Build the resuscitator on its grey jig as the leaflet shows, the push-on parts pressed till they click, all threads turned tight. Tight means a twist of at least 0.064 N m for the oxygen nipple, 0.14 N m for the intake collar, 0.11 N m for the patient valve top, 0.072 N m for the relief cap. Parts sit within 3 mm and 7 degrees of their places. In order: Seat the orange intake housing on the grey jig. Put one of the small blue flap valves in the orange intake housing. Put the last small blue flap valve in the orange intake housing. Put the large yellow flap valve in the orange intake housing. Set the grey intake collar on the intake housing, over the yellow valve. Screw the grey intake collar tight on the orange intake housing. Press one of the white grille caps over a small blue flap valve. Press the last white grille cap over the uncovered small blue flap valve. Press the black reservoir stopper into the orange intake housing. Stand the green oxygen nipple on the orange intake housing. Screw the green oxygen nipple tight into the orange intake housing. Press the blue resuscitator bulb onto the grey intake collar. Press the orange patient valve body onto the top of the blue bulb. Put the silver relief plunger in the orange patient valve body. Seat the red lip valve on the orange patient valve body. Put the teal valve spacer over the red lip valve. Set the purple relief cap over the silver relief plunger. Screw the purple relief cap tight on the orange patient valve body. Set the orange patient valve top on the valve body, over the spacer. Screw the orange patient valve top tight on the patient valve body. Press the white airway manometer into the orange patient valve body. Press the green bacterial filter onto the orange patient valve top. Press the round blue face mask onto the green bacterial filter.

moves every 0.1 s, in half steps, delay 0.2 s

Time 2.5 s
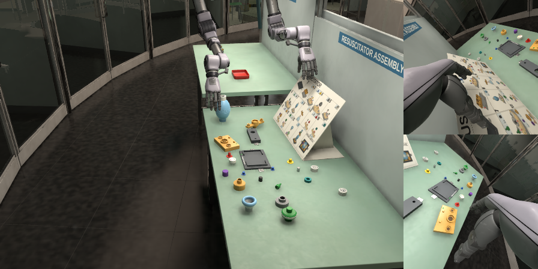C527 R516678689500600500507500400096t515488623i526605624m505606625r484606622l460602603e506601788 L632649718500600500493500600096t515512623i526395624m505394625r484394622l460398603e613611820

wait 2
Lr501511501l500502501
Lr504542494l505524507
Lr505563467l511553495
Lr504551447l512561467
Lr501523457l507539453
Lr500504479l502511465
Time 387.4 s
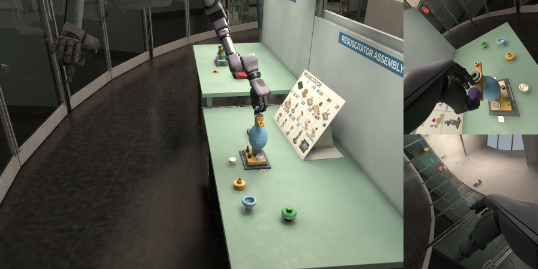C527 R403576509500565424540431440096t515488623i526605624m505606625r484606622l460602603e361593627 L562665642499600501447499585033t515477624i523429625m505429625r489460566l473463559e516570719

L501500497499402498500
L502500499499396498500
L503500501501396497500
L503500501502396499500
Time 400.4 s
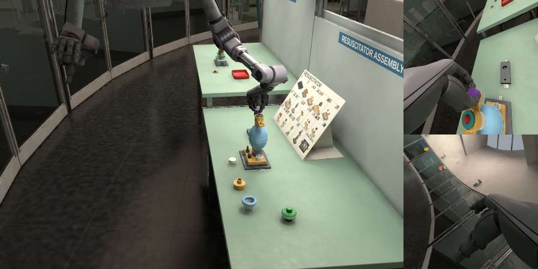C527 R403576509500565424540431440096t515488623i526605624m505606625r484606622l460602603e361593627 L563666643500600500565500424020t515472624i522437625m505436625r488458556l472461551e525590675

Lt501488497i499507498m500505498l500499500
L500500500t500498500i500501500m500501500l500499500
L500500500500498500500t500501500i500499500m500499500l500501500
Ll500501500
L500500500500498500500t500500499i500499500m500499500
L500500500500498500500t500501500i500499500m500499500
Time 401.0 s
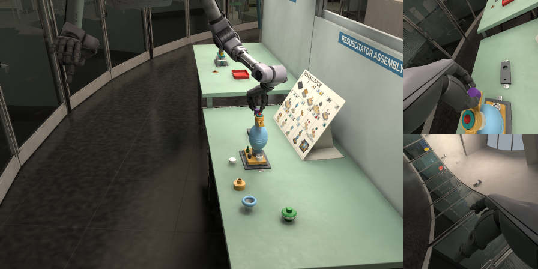C527 R403576509500566424540431440096t515488623i526605624m505606625r484606622l460602603e361593627 L563666643500600500566500425023t515474624i522436626m505435625r488458556l472461551e525590675

L500500500500494500500t500504500i500496500m500496500
L500500500500484500500t500505500i501493500m500494500r500501504l500501503
L500500500500464500500t500503500i501495500m500496500r500501505l500501505
L501500502500430500500r500501505l500502505
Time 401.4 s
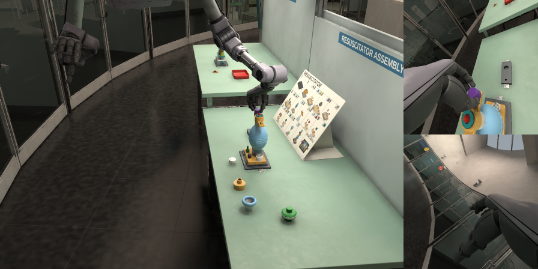C527 R403576509500566424540431440096t515488623i526605624m505606625r484606622l460602603e361593627 L563666643500600500569500428028t515476624i522433626m505432625r488458556l473461551e526589675

L499500503500406500500t500499500r500501505l500501505
L498498501498394501500r500501505
L497498499497394499500
L499498498498392501500l500499501
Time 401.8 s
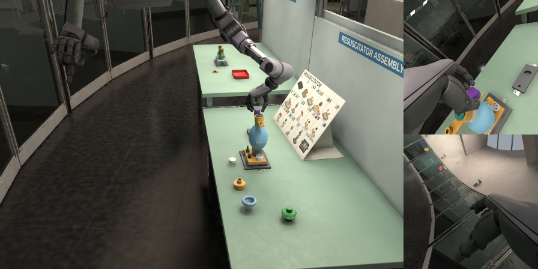C527 R403576509500566424540431440096t515488623i526605624m505606625r484606622l460602603e361593627 L563666643501600501597500476033t515478624i523429626m505429625r489460563l473463558e533584682

L499500498497392502500
L499500498497394499500
L500500500497392499500
L499500498497394499500
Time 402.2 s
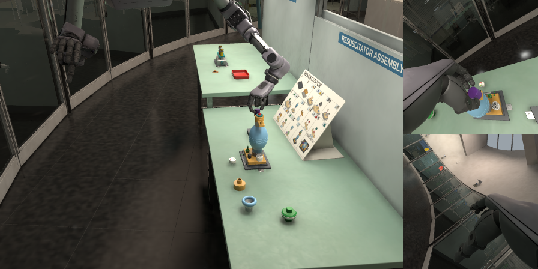C527 R403576509500566425540431440096t515488623i526605624m505606625r484606622l460602603e361593627 L562666643500600501584499555033t515477624i523429626m505429625r489460566l473462559e540572698

L500500500499398498500
L497500499497414499500
L499500498497432499500
L501500497499438498500
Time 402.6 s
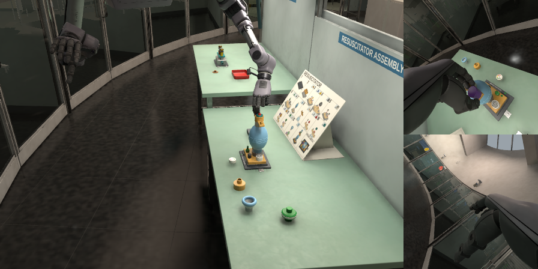C527 R403576509500566425540431440096t515488623i526605624m505606625r484606622l460602603e361593627 L562666643500600502522498598033t515477624i523429626m505429625r489460566l473462559e538562712

L498498497499438498500
L497500499498438497500
L499500498498438497500
L498500497499436498500
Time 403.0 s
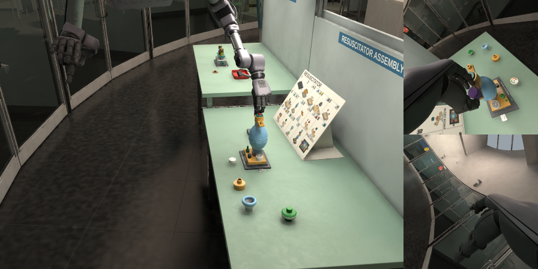C527 R403576509500566424540431440096t515488623i526605624m505606625r484606622l460602603e361593627 L563666643499600501475499597033t515477624i523429626m505429625r489460566l473462559e526566718

L498500497499436498500
L501500497499426498500
L502502499499410498500
L502500499499398498500
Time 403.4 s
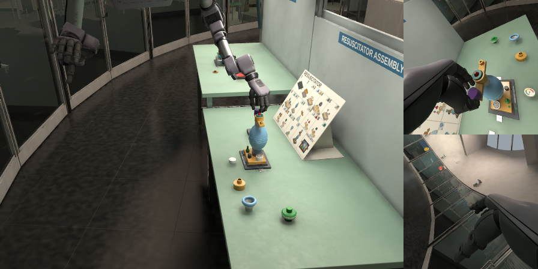C527 R403576509500565424540431440096t515488623i526605624m505606625r484606622l460602603e361593627 L562666643499600501432499573033t515477624i523429626m505429625r489460566l473462559e512573718

L502500499501394497500
L502500499502392499500
L500500500500392500500
L500498500500392500500
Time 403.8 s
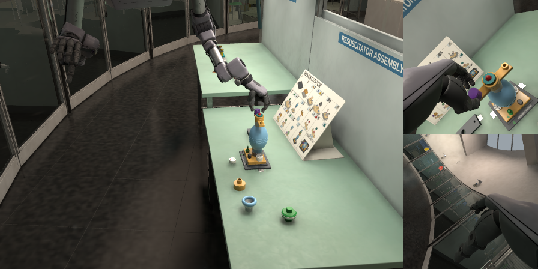C527 R403576509500565424540431440096t515488623i526605624m505606625r484606622l460602603e361593627 L563666643500600500400500506033t515477624i523429626m505429625r489460566l473462559e500583709

L500500500503394501500
L499500498503412501500
L499500498503458501500
L499502503501488502500
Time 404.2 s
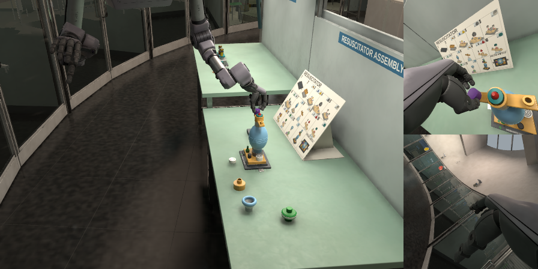C527 R403576509500565424540431440096t515488623i526605624m505606625r484606622l460602603e361593627 L563666642501600499426500433033t515477624i523429626m505429625r489460566l473462559e498593691

hold
L500500500
Lt500497500i500504500m500503500
Lt500496500i499506500m500505500
Lt500496500m500505500
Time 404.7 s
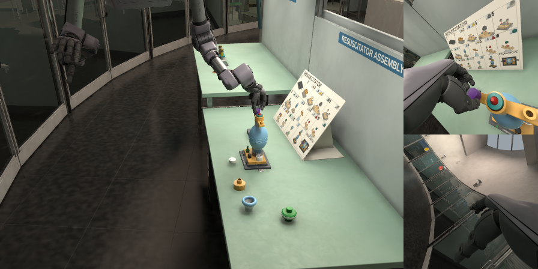C527 R403576509500566424540431440096t515488623i526605624m505606625r484606622l460602603e361593627 L563666643500600500434500425033t515477624i523429626m505429625r489460566l473462559e500594687

L500500500500502500500t500496500i499506500m500505500
Lt500501500i499506500m500505500
L500500500500504500500i499506500m500505500
L500500500500508500500t500495499i500503499m500501499
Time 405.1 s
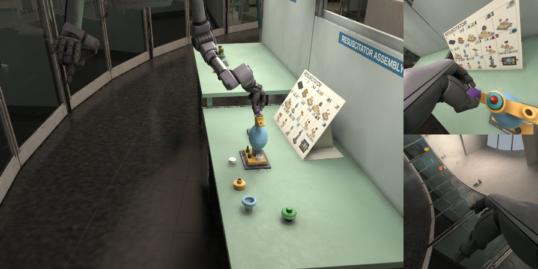C527 R403576509500566424540431440096t515488623i526605624m505606625r484606622l460602603e361593627 L563666643500600500434500425024t515474624i522435626m505435625r489460566l473462559e499594687

L500500500500516500500t501486497i500504498m500503498r500500498l500500499
L499500498500538500500t502478494i499507497m500506497r500500497l500500497
L499500498500574500500t502478494i499510497m500508497
L500500500500598500500i499511496m500509496r500500497
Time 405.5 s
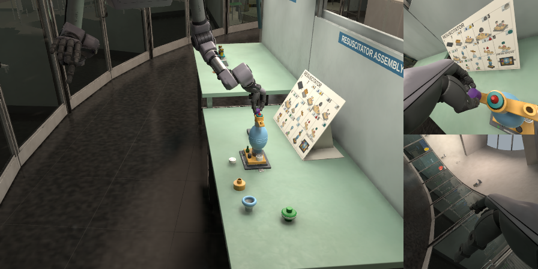C527 R403576509500566424540431440096t515488623i526605624m505606625r484606622l460602603e361593627 L563666643500600500429500430022t515474624i522438626m505437625r489460565l473462559e499594688

L500500500500606500500r500500497l500500498
L500500500500610500500l500500498
L500500500498608501500r500500497l500500498
L500500500498602501500l500499498
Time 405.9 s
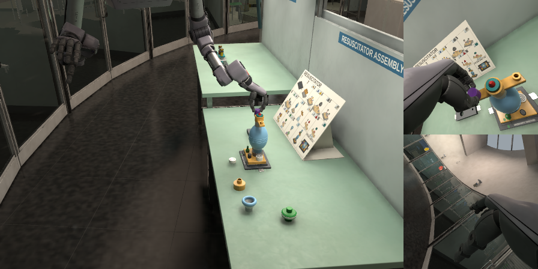C527 R403576509500566424540431440096t515488623i526605624m505606625r484606622l460602603e361593627 L563666642500600501401500488020t515472624i522438625m505437625r489460561l473462556e497587703

L499500503498596501500
L499500503498590501500t501480494r500499498l500499498
L501500502497578499500
L501500502498568501500
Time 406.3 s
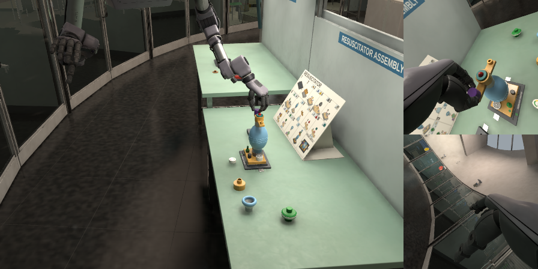C527 R403576509500566425540431440096t515488623i526605624m505606625r484606622l460602603e361593627 L562666642500600501421499562020t515472624i522438625m505437625r489460559l473461553e507576716

L503500501500562500500r500499499l500499499
L503500501500564500500
L501500502501562502500
L503500501501564502500
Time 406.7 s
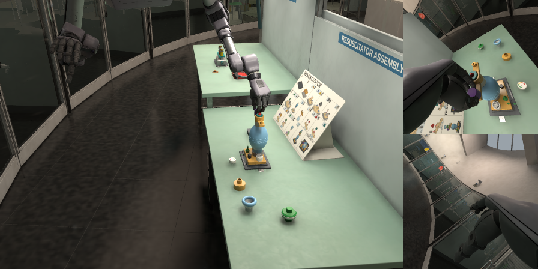C527 R403576509500566424540431440096t515488623i526605624m505606625r484606622l460602603e361593627 L562666642501600500464500593020t515472624i522438625m505437625r488459557l472461552e519569719

L501500502501568502500
L501500502501572502500
L502498499501582502500
L502498499499592503500
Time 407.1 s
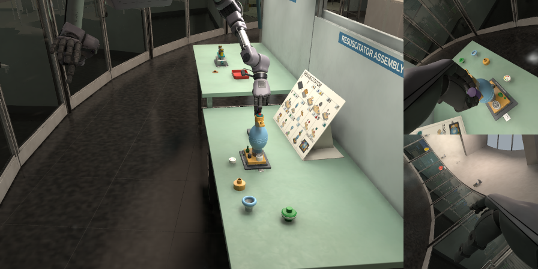C527 R403576509500566424540431440096t515488623i526605624m505606625r484606622l460602603e361593627 L562667643501600500511499599020t515472624i522438625m505437625r488458556l472460551e534562716

L503498501499602503500
L503500501501608502500
L503500501501610502500
L502498499501610502500
